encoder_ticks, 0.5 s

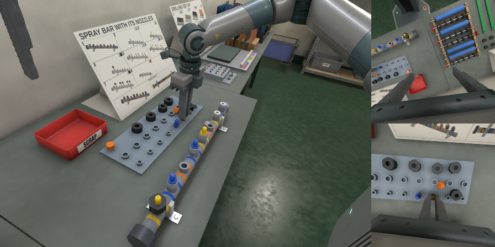R joints 109 42 -121 105 -81 69 51, 599 -255 35, 0 0 -100, 11 -99 0, 12. L joints 125 37 -103 92 -62 98 -126, 594 221 319, 0 0 -100, 0 100 0, 128. Torso joints 563. Base. Camera 243 244 470, 45 -65 -61, -77 -63 10
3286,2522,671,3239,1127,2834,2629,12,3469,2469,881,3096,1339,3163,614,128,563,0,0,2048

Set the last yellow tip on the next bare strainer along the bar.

3315,2523,672,3241,1154,2851,2621,0,3468,2469,881,3097,1339,3163,615,128,563,0,0,2048
